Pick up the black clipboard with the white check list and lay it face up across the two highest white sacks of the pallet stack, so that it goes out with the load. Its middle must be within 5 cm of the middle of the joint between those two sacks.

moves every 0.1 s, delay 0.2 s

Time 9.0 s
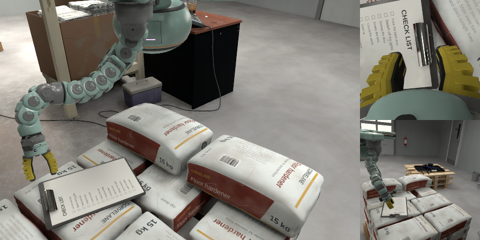C531 R393660431521588458411500455043e412613480

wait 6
R501505498499500499500
R501512496498500499500
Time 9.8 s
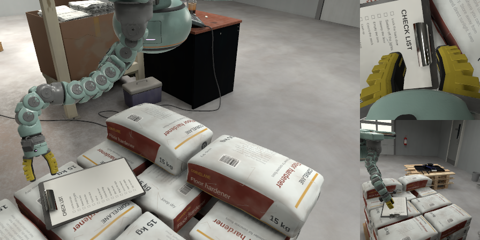C531 R393660431521588458411500455043e412613480

R502521493496500498500
R503528491495500498500
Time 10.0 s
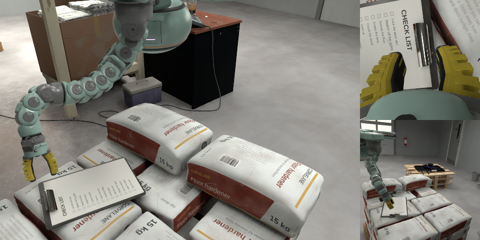C531 R393661430522588458411500455043e412614480

R504534491495500498500
R504535491496500498500
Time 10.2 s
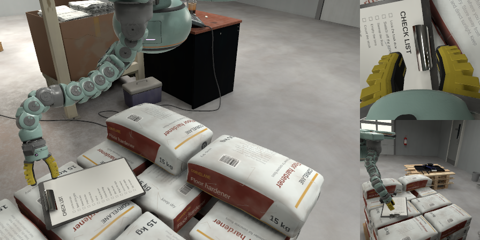C531 R393665429523587456411500454043e410615481

R502529494497501499500
R500521495
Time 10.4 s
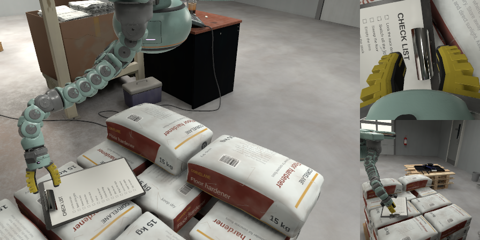C531 R394672427524585453411500454043e407616482

R501515498
R500509498
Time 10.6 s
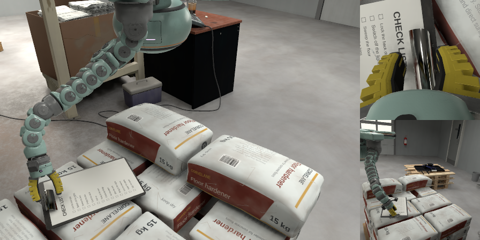C531 R395678426525584452411501454043e405618480

R499506499
hold
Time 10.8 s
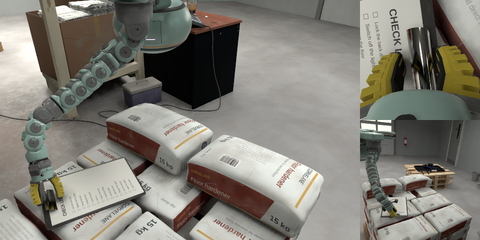C531 R395681425525583451411501455043e405619479

hold
hold
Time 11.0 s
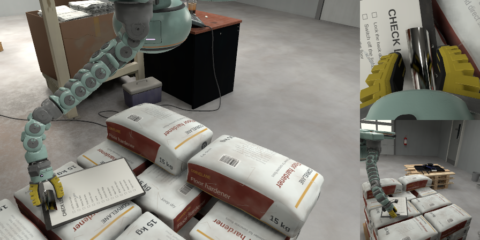C531 R395681425526583451411501455044e404619479

R501504500
R501503500499500502460
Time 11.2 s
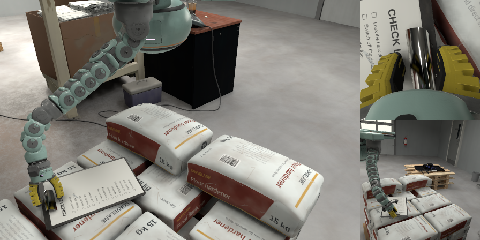C531 R395681425526583451411501455044e404618479

R500503500499500502460
R500503500500500501460
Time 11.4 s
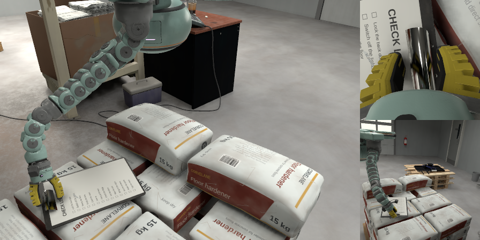C531 R395681425526584451411501455044e404618479

hold
R500504500499501501490
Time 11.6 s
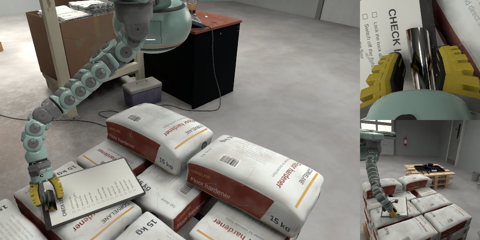C531 R395681425525584451411501454043e405619479

R502504501499500501466
R502505502500500500500
